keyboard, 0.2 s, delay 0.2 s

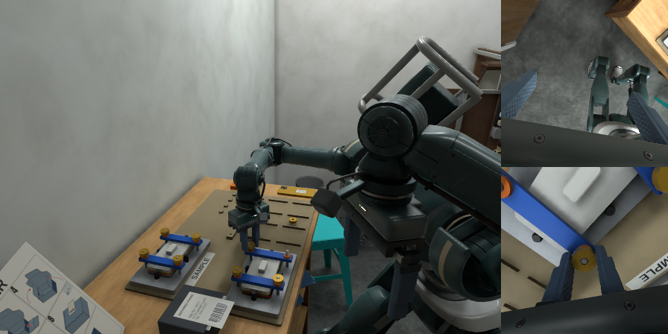R -18 571 793, 0 100 0, -80 0 -60, 27. L 155 313 360, 0 100 0, -18 0 98, 110. Base. Camera 649, -1 39 92, 100 3 0

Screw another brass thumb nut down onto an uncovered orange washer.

R> e12 x4
